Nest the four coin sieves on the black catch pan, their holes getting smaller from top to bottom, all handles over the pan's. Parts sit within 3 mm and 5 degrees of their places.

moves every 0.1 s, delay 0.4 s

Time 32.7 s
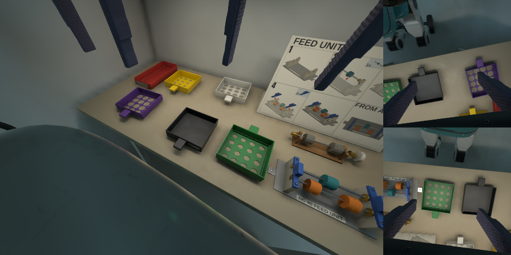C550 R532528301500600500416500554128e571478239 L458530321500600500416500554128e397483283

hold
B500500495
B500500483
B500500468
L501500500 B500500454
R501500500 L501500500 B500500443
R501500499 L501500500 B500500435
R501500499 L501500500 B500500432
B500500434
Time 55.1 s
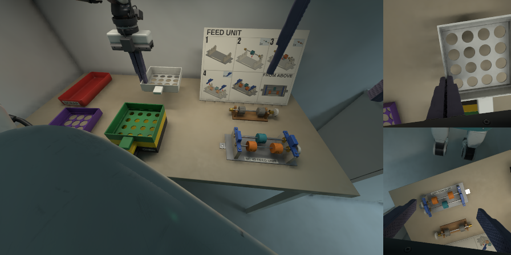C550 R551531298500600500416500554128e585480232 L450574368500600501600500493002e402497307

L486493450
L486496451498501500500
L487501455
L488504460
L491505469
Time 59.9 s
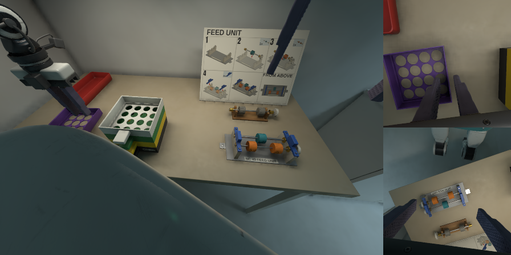C550 R551531298500600500416500554128e585480232 L400587336500600500600500497028e376508266

L500512500500500500472
L500508500
L500505500
hold
hold
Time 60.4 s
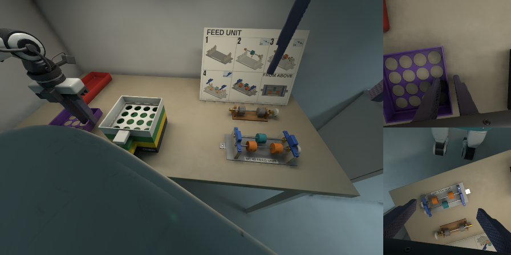C550 R551531298500600500416500554128e585480232 L400598336500600500600500497028e376509269

hold
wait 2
L500490500
L501479500e499500495
L507468499
L513462498
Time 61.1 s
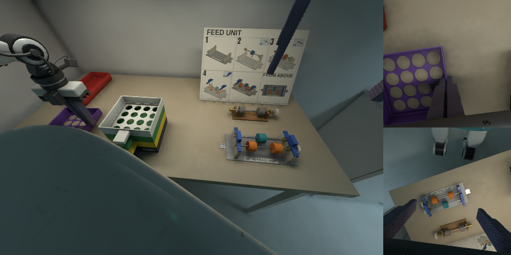C550 R552531298500600500416500554128e585480232 L400599336500600500600500497002e376509269

L523462496
L532464495500501500500
L538468494
L541473493499501500500
L543476493499502499500
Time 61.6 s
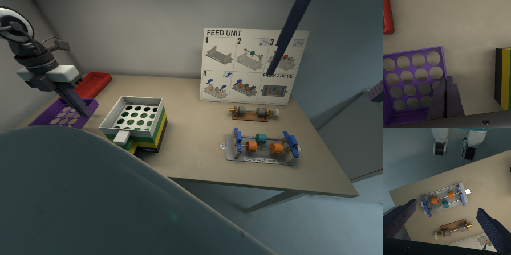C550 R552531298500600500416500554128e585480232 L406583335500600500600500497002e376508267

L545477493500502499500
L545477492
L545478492500501499500
L546479494
L546482494499501499500
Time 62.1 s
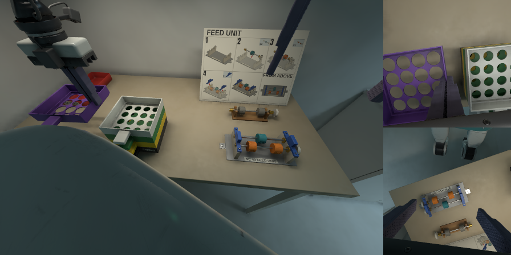C550 R552531298500600500416500554128e585480232 L429567331500600500600500494002e379506276

L548489493500502499500
L549497492500502499500
L544507493
L537514495500501499500
L527515497
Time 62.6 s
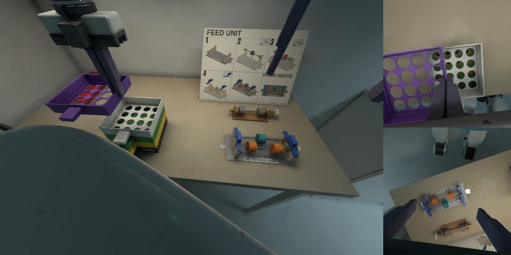C550 R551531298500600500416500554128e585480232 L455557327499600500600501492002e390496290

L518513498
L508507500
L502502501
hold
hold
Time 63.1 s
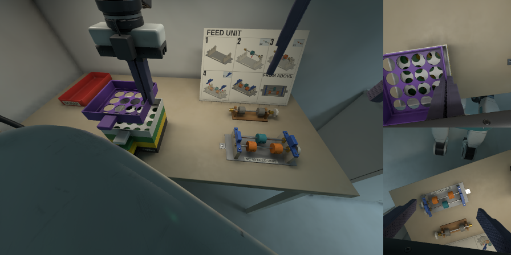C550 R551531298500600500416500554128e585480232 L472563324500600500600500491002e404485296

L500505500
L500511500
L500512500
L500509500
L500506500
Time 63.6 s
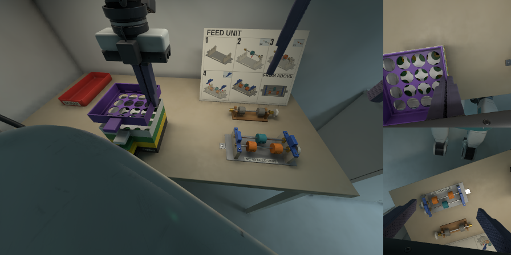C550 R551531298500600500416500554128e585480232 L473566324500600500600500490002e404485297

L499504500500500500526
hold
L500501500
hold
hold
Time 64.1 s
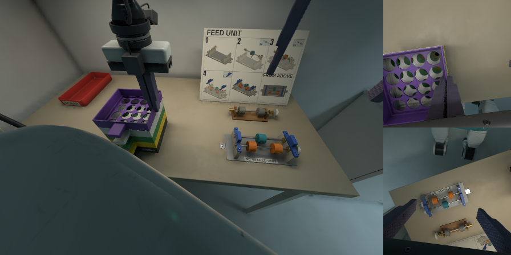C550 R551531298500600500416500554128e585480232 L473570324500600500600500490002e404486298

hold
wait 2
L500492500
L501483500
L507476497
L515474494500500501540e511492499
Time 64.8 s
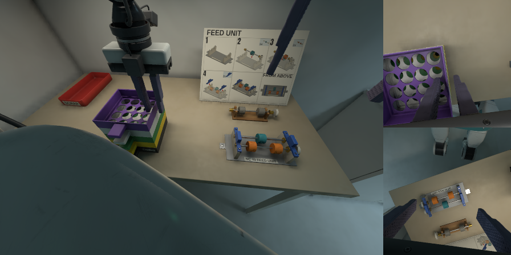C550 R552531298500600500416500554128e585480232 L473570324500600500600500490028e404486298

L525478490500500501540e517496511
L533486486500500500540e522498519
L534492486500500500540e524498520
L531495487499500499535e523500517
L524497490e518502514
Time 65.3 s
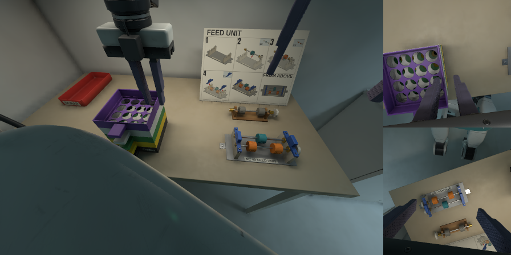C550 R552531298500600500416500554128e585480232 L478559322500600500600500490028e409482298

L516498494e512504512
L508499497e506503507
L503500499e501502502
hold
hold
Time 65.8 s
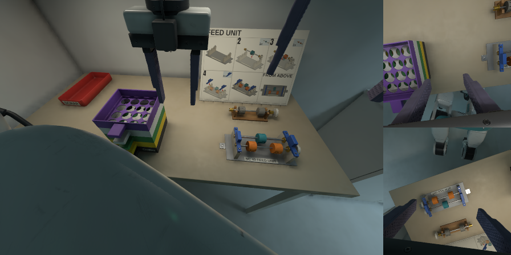C550 R551531298500600500416500554128e585480232 L494555315499600500600500490078e420482307

hold
hold
hold
hold
hold
